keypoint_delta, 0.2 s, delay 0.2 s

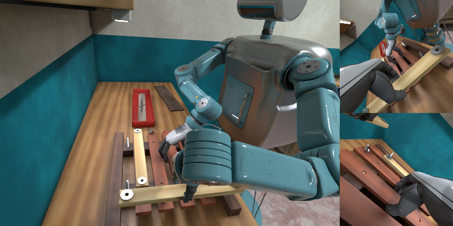R 53 465 519, 0 100 -2, -98 -1 -19, 41, tips 15 20 125, 22 76 125, 4 76 125. L 62 371 305, 0 100 0, 19 0 -98, 30, tips 16 -23 124, 22 -68 126, 5 -69 126. Base. Camera 520, 4 47 88, 100 -8 0

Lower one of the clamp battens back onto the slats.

R494474501505499500496500498t500497500i500500500m500500500 L500500500497499514503499486t502474492i499516495m500509497 B500500500
